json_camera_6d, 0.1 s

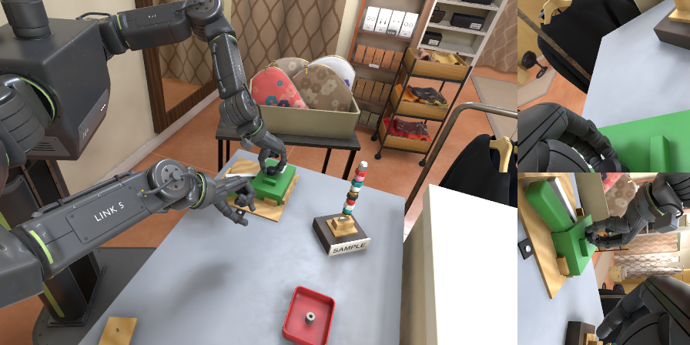R -23 83 639, 58 71 39, 37 -66 65, 13, tips 12 21 105, 13 58 106, 6 36 62, -8 34 55, -18 33 50. L 33 -9 858, -9 77 63, -97 8 -24, 18, tips 14 -24 104, 20 -55 105, 5 -53 105, -8 -34 52, -17 -33 47. Base. Camera 585, 8 -78 -63
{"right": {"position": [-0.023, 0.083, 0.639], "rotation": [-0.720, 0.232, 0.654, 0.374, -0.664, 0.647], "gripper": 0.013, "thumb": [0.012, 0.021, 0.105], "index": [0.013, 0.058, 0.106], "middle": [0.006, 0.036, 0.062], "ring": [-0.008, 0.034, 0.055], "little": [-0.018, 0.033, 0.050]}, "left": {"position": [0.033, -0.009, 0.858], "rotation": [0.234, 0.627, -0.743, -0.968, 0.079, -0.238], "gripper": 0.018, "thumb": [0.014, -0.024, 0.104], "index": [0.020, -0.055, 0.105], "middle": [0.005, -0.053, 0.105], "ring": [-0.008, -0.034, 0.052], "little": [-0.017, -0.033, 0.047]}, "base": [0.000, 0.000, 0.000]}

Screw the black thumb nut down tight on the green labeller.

{"right": {"position": [-0.023, 0.083, 0.639], "rotation": [-0.720, 0.232, 0.654, 0.374, -0.664, 0.648], "gripper": 0.013, "thumb": [0.012, 0.021, 0.105], "index": [0.012, 0.058, 0.106], "middle": [0.006, 0.036, 0.062], "ring": [-0.008, 0.034, 0.055], "little": [-0.018, 0.033, 0.050]}, "left": {"position": [0.032, -0.009, 0.857], "rotation": [-0.348, 0.566, -0.747, -0.934, -0.281, 0.222], "gripper": 0.003, "thumb": [0.014, -0.040, 0.099], "index": [0.019, -0.047, 0.102], "middle": [0.005, -0.045, 0.101], "ring": [-0.009, -0.034, 0.051], "little": [-0.017, -0.033, 0.045]}, "base": [0.000, 0.000, 0.000]}
